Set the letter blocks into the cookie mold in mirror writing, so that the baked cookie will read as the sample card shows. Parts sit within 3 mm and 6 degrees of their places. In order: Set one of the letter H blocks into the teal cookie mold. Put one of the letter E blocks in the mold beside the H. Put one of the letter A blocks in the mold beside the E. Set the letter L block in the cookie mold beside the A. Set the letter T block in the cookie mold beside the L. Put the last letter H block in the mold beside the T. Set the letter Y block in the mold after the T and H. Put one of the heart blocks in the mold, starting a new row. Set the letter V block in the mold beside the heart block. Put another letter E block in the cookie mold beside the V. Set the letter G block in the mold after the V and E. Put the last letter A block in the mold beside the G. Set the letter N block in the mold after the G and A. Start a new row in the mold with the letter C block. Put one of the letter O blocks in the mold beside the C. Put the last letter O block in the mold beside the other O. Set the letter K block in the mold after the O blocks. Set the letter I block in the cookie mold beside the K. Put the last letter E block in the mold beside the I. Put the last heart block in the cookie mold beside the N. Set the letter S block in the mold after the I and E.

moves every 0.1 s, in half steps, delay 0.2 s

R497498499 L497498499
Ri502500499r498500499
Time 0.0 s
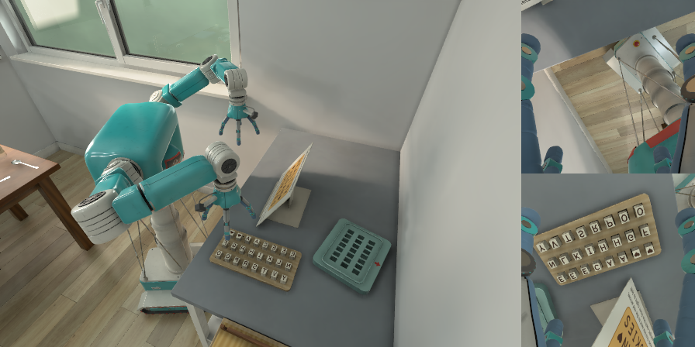C541 R476655383501600500497500600126t500427623i572500623m500572623r428500623e414615348 L478644481500600500504500400126t500573623i573500623m500427623r427500623e449605547

Ri509500496r491500496
Ri512500494r488500494
Ri519500488r481500488
Ri515500490r485500490
Ri511500492r489500492
Ri506500495r494500495
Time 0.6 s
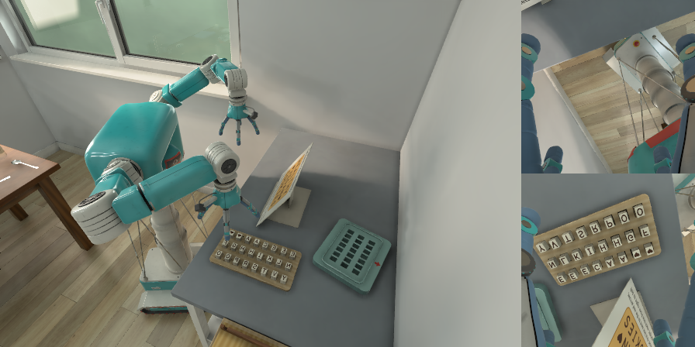C541 R476655383501600500497500600126t500427623i590500613m500572623r410500613e414615348 L478644481500600500504500400126t500573623i573500623m500427623r427500623e449605547

hold
hold
R498494501 L498494501
R498486501e503498498 L498486501e503494501
R498476501e505492497 L498476501e503488501
R497468499e503480498 L497468499e503478501
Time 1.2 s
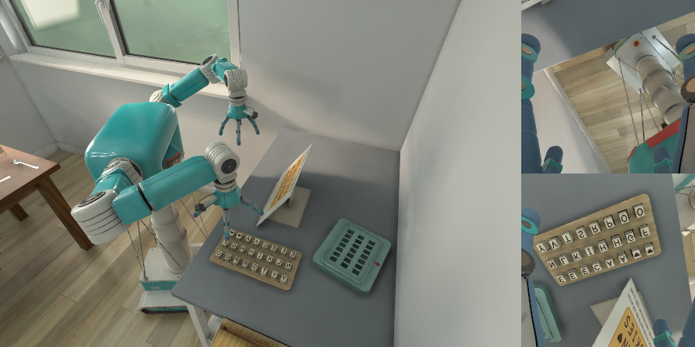C541 R476654383501600500497500600126t500427623i596500609m500572623r404500609e414615348 L478643481500600500504500400126t500573623i573500623m500427623r427500623e449604547

R497460499e503474498 L497460499e502470499
R498452501e503468498 L497450499e501464497
R498446501e504466499 L498444501e499462496
R499450498e504466499 L500450500e501462497
R499452498e503464498 L499454498e502460499
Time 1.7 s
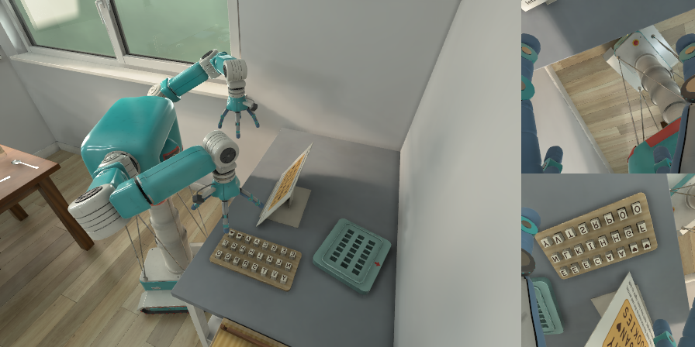C541 R476646383501600500497500600126t500427623i596500609m500572623r404500609e415609348 L478634481500600500504500400126t500573623i573500623m500427623r427500623e449598546

R498454501e502462499 L497456499e500460500
R498454501e502464499 L497454499e500462500
R498458501e502464499 L498458501e501464502
R498458501e502464499 L497458499e500462500
R498458501e502464499 L497458499e500462500
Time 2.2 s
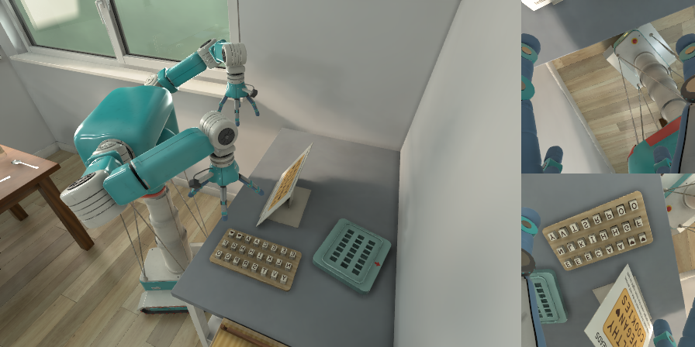C541 R476633383501600500497500600126t500427623i596500609m500572623r404500609e416600347 L478622481500600500504500400126t500573623i573500623m500427623r427500623e449588546

R497456499e502466499 L498454501e500462500
R497456499e502464499 L498456501e502462499
R497456499e502464499 L498456501e502462499
R500456500e502464499 L499458498e502462499
R499456498e502464499 L499456498e502460499
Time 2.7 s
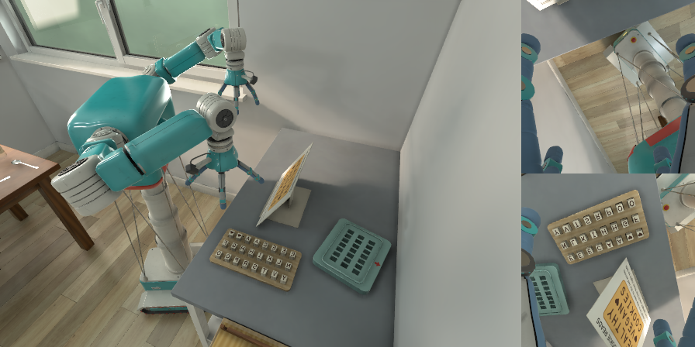C541 R476622383501600500497500600126t500427623i596500609m500572623r404500609e416590347 L478611481500600500504500400126t500573623i573500623m500427623r427500623e449577546

R497456499e502462499 L497454499e501460502
R497456499e502462499 L498454501e501460502
R498454501e503462501 L498454501e501460502
R498456501e502464499 L498456501e501462502
R498458501e502466499 L497458499e503462501
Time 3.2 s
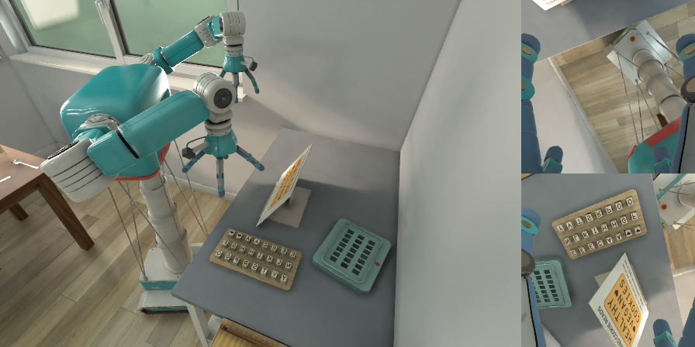C541 R476611383501600500497500600126t500427623i596500609m500572623r404500609e417580347 L478600481500600500504500400126t500573623i573500623m500427623r427500623e449567545

R497456499e503464498 L497456499e503462501
R497452499e503462498 L497452499e502458499
R498454501e503464498 L498456501e503460501
R498462501e502466499 L498462501e504464502
R498472501e501474497 L497472499e504472502
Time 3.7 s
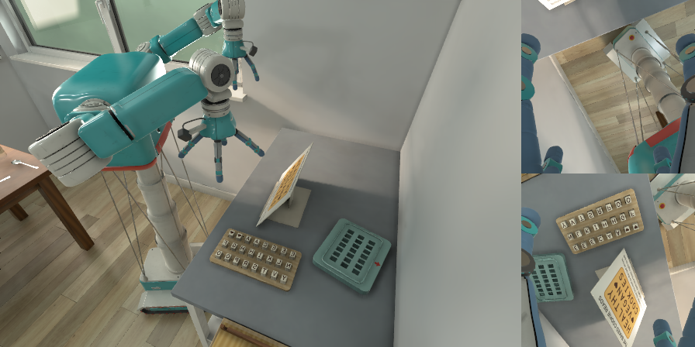C541 R476599383501600500497500600126t500427623i596500609m500572623r404500609e418570347 L478588481500600500504500400126t500573623i573500623m500427623r427500623e450556545

R497482499e502488499 L497482499e503484501
Re502500499 Le503496501
hold
hold
hold
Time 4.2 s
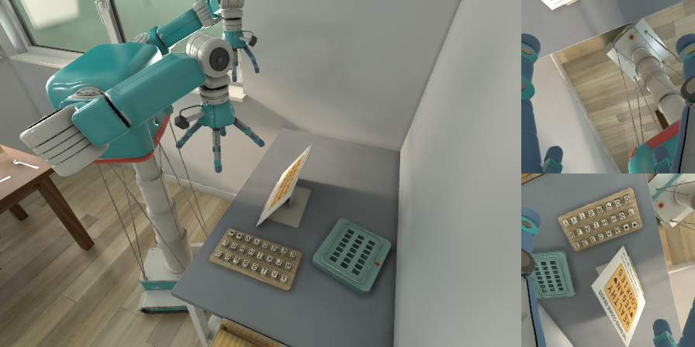C541 R476594383501600500497500600126t500427623i596500609m500572623r404500609e418565346 L478583481500600500504500400126t500573623i573500623m500427623r427500623e451550546

E497503
E482522
E458551
E435581
E423596
E429588
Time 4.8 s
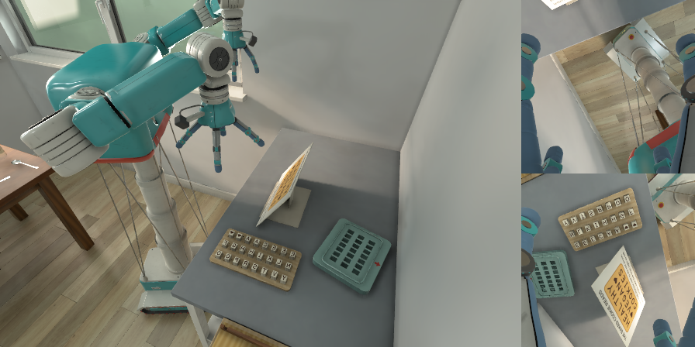C541 R476593383501600500497500600126t500427623i596500609m500572623r404500609e418565346 L478583481500600500504500400126t500573623i573500623m500427623r427500623e451550546

E452560
hold
hold
hold
hold
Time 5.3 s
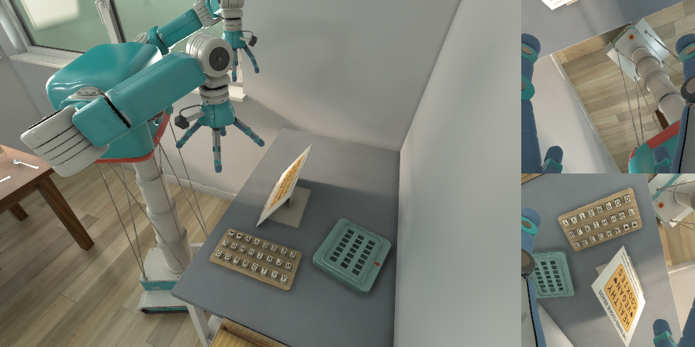C541 R476593383501600500497500600126t500427623i596500609m500572623r404500609e418565346 L478583481500600500504500400126t500573623i573500623m500427623r427500623e451550546

hold
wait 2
B500500503
B499500508
B498500515
B498500523
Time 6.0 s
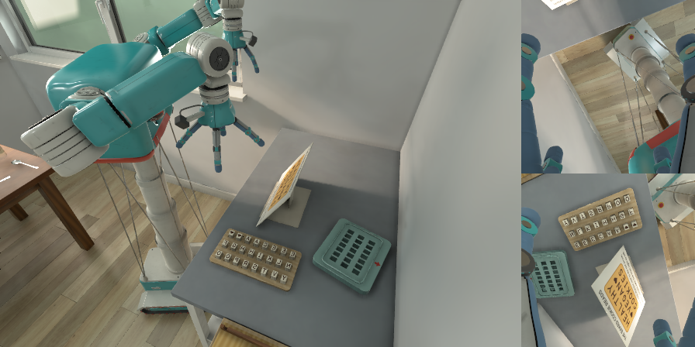C541 R476593383501600500497500600126t500427623i596500609m500572623r404500609e418565346 L478583481500600500504500400126t500573623i573500623m500427623r427500623e451550546

R496496502 B497501529
L499496502 B496502534
B495503540
R500498500 B495504547
L499498502 B495505553
